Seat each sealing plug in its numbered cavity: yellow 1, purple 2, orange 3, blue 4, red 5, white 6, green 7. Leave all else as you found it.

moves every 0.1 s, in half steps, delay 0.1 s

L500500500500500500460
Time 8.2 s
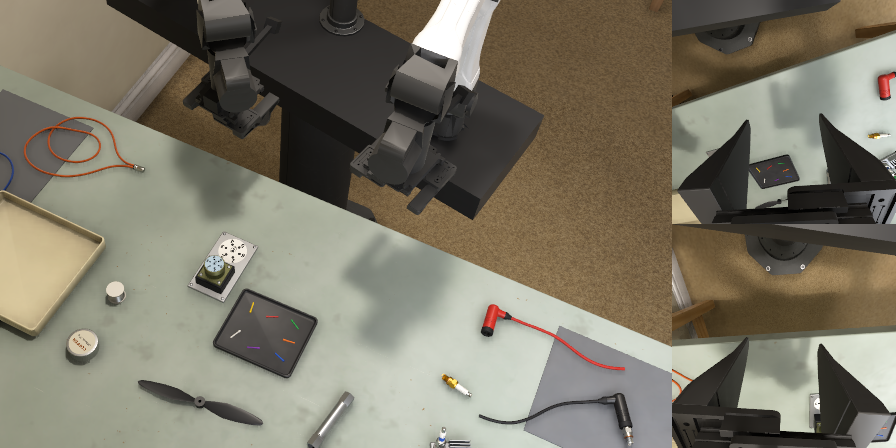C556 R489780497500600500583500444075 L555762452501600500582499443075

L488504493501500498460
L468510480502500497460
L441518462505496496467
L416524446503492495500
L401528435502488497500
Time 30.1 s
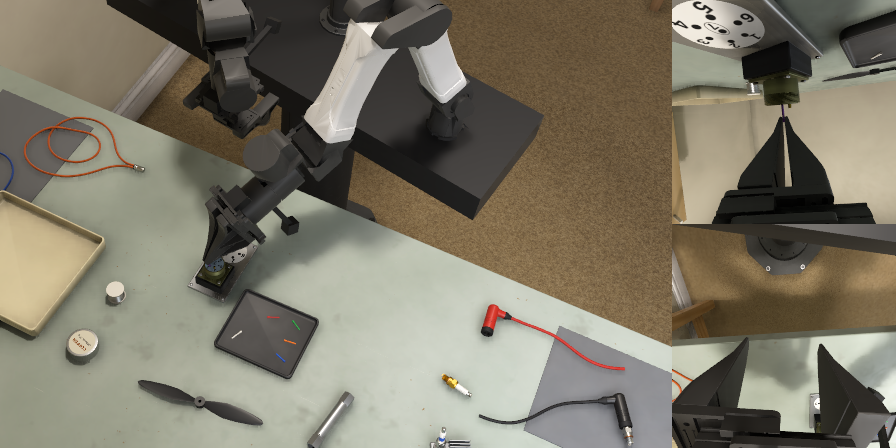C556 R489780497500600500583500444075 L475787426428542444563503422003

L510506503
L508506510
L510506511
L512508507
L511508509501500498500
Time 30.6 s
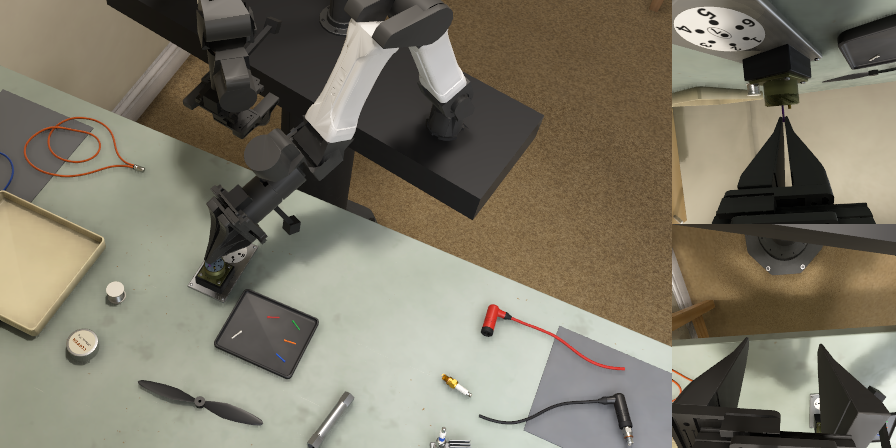C556 R489780497500600500583500444075 L475787426428541444563503422003

L512506507
L512506507
hold
hold
L504512505502500497500
L503518507503502495500
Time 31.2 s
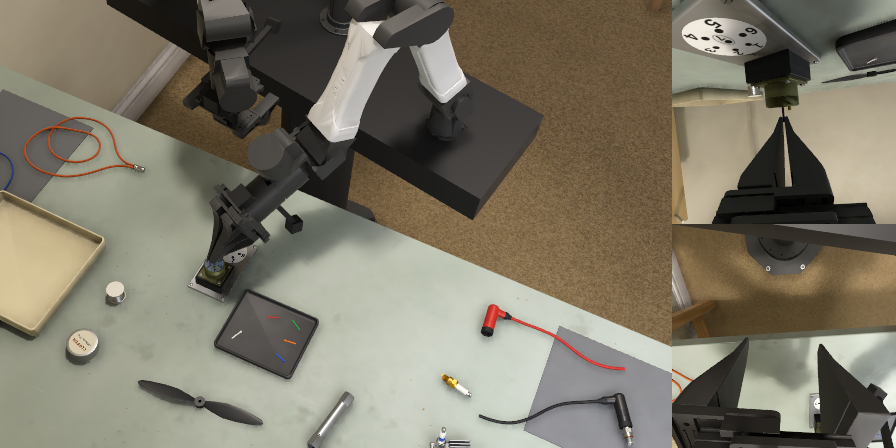C556 R489780497500600500583500444075 L476787427428541444563503422003

L503518507
L501516505
L501514503502500497500
L499512502501500498500
hold
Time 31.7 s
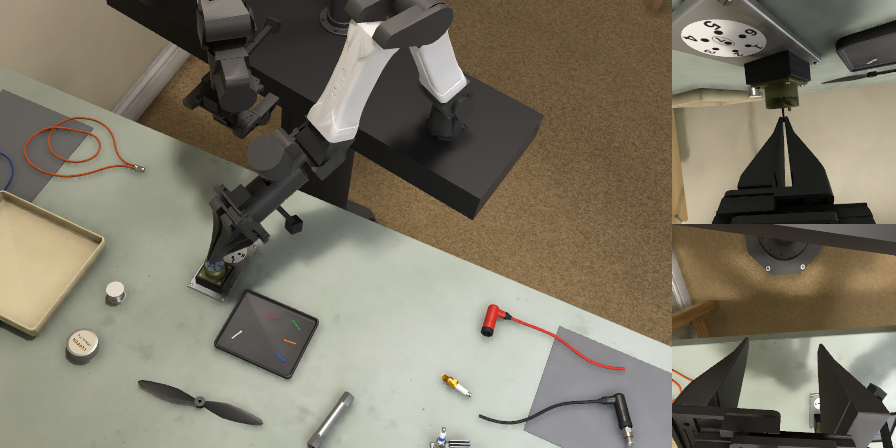C556 R489780497500600500583500444075 L476788427429542444563503422003

L499506502
hold
L498506503
L498506503500502500507
L497502501
L497498498499500502500
L496498500
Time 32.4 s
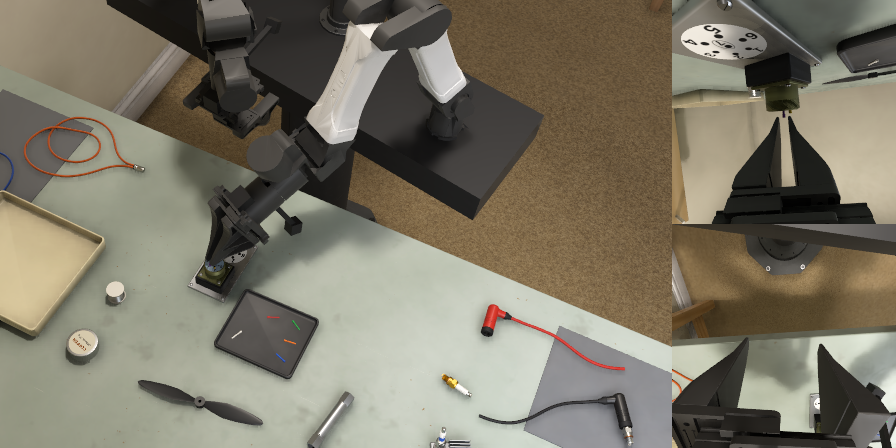C556 R489780497500600500583500444075 L476788426428541444563503422009

hold
L500490500499500502500
L500482500498500503500
L500476500495500504500
L502476501
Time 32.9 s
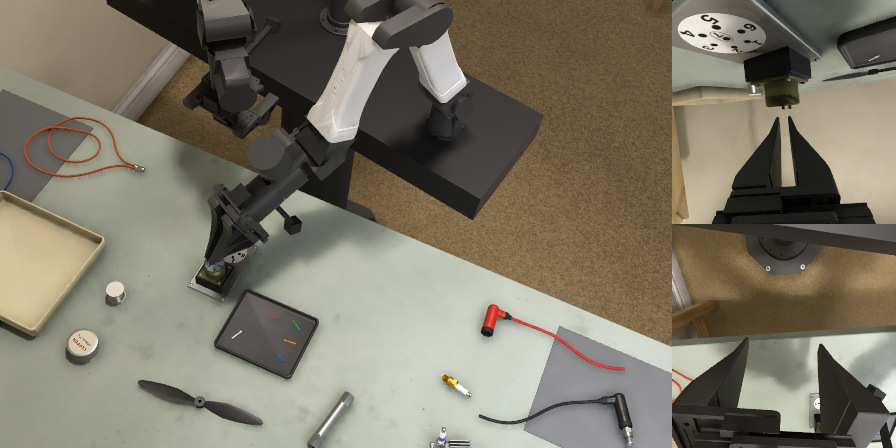C556 R489780497500600500583500444075 L476786427428539443563503422009

L503482499498500503500
hold
hold
hold
L512484488496502488500
L526474476491504473500
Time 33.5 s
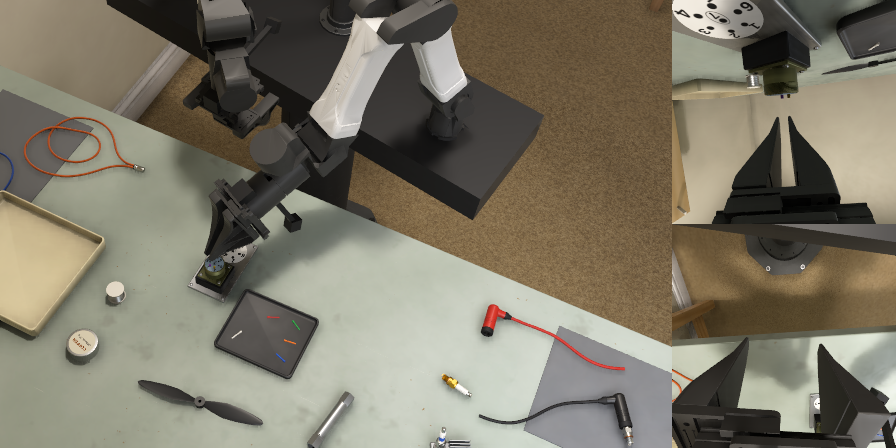C556 R489780497500600500583500444075 L477784426428540443563501422009

L540472461490512452500
L551478451491518434500
L558492447497522423500
L562508449504528420500
L562518449512532423500
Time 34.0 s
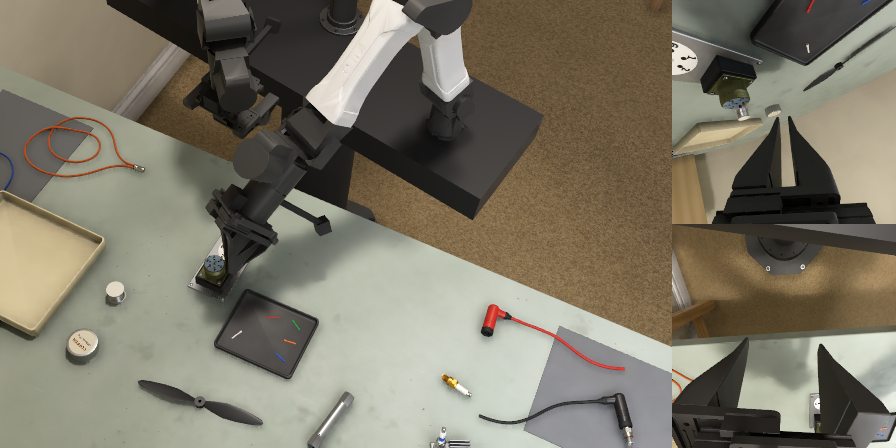C556 R489780497500600500583500444075 L488781416449570450542470414009

L561524450520534425500
L560528452524534430500
L563532454529538433500
L564544457536540437500
L564554460542538443500
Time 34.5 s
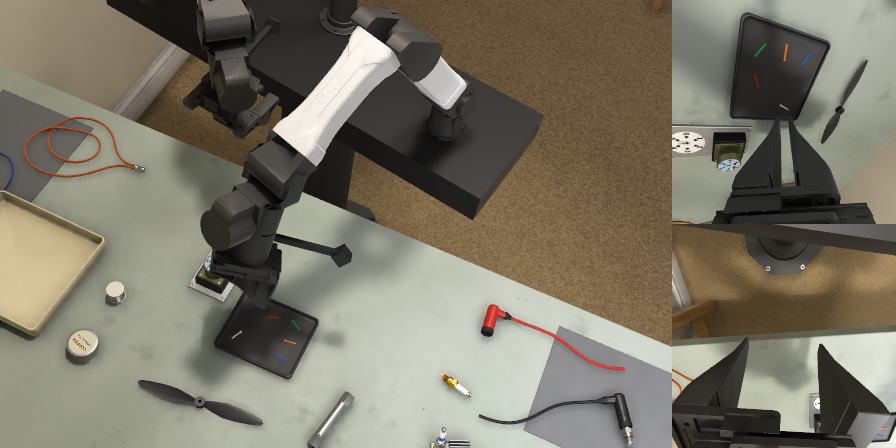C556 R489780497500600500583500444075 L502788405485596477497476403009

L551562470535530458500
L537558485526518473500
L521538496514508485500
L509516496
L504506498501502498500
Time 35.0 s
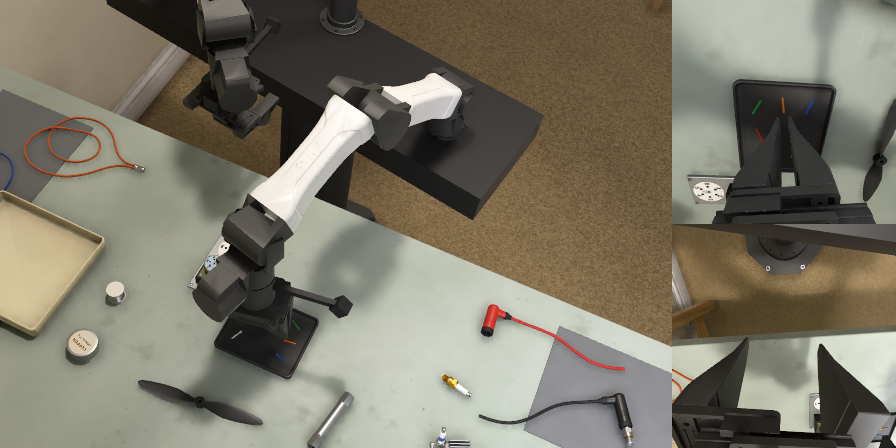C556 R489780497500600500583500444075 L509798401504600495480496402009

hold
L503504499
L504506500
L503512499503500499500
L501522498504502498500
L501526498505502496500
L503528499
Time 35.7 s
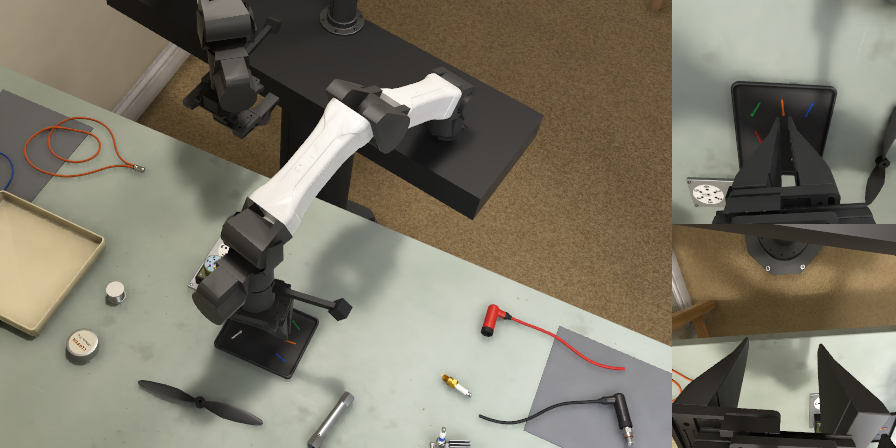C556 R489780497500600500583500444075 L509801401505600497479498402009

L503530502505500499500
L501528503505500499500
L500522504
hold
L504520500503500499500
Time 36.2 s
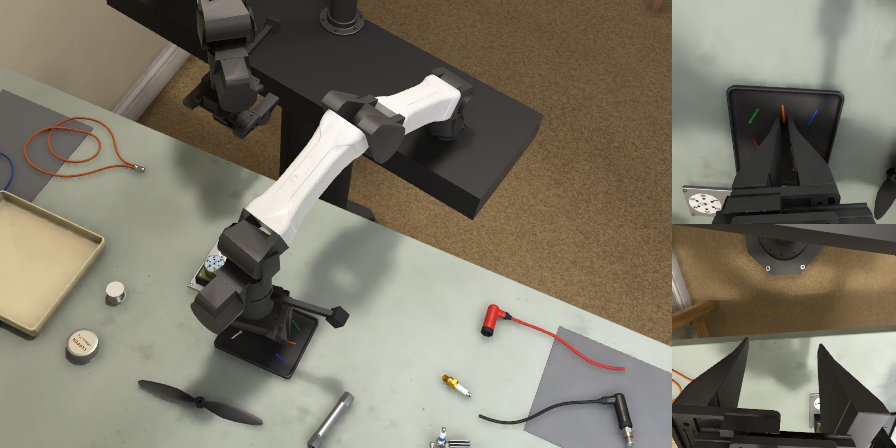C556 R489780497500600500583500444075 L509803401505600499479500402009

hold
L502520504503500499497
hold
L501522505
L501522505503500499497
L505520503503500499500
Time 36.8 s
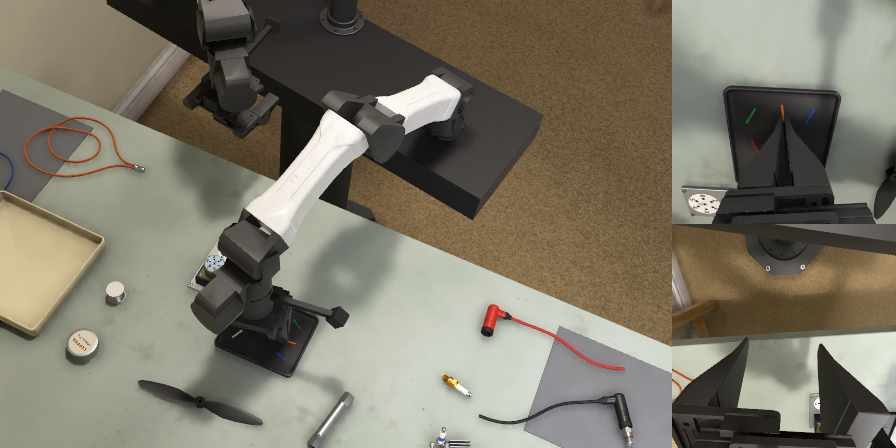C556 R489780497500600500583500444075 L508803401505600498479499402002

L504522505504500500504
hold
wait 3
L502498501500500500500
L498476499496500502500
L493458503491496506500
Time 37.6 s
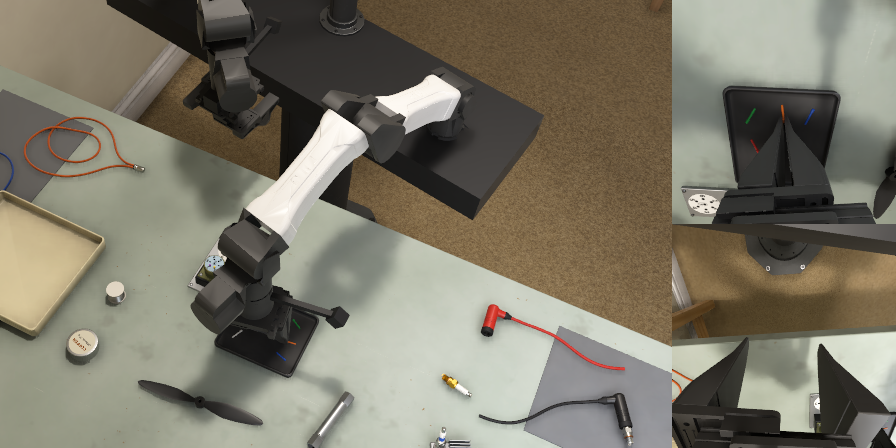C556 R489780497500600500583500444075 L508801401505600498478499402003

L483442508486492515500
L462428519472480530500
L446422530463468545500
L436434543461462556500
L435452549465460561500
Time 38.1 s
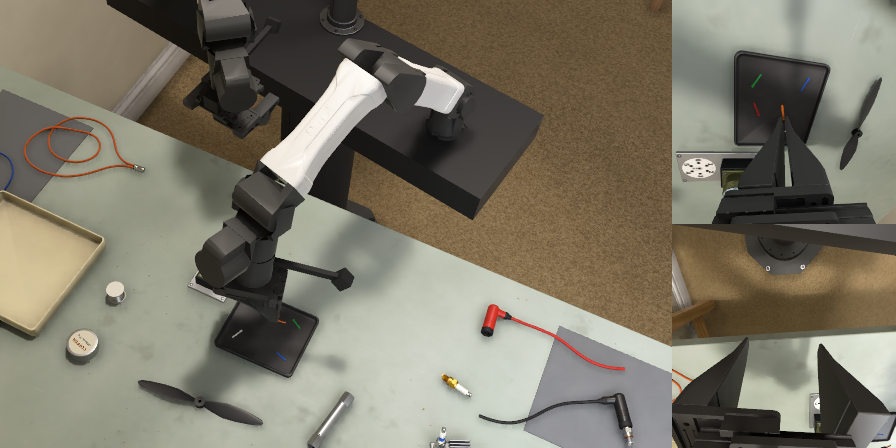C556 R489780497500600500583500444075 L500788406482595476500475403003

L439470554474460566500
L442478556481462570500
L442482556486466573500
L438484556492470575500
L434494558499472579500
